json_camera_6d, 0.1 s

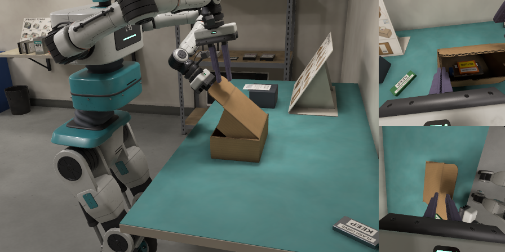R 113 -158 1287, 21 92 32, -94 9 34, 24. L 154 -69 1426, 75 66 3, -26 34 -90, 2. Base. Camera 1379, -5 -93 -38
{"right": {"position": [0.113, -0.158, 1.287], "rotation": [-0.286, 0.372, -0.883, -0.935, 0.093, 0.342], "gripper": 0.024}, "left": {"position": [0.154, -0.069, 1.426], "rotation": [0.609, -0.666, -0.430, -0.263, 0.342, -0.902], "gripper": 0.002}, "base": [0.000, 0.000, 0.000]}

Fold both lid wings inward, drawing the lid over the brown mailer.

{"right": {"position": [0.113, -0.158, 1.287], "rotation": [-0.287, 0.372, -0.883, -0.935, 0.092, 0.342], "gripper": 0.000}, "left": {"position": [0.154, -0.070, 1.426], "rotation": [0.606, -0.673, -0.425, -0.263, 0.335, -0.905], "gripper": 0.042}, "base": [0.000, 0.000, 0.000]}
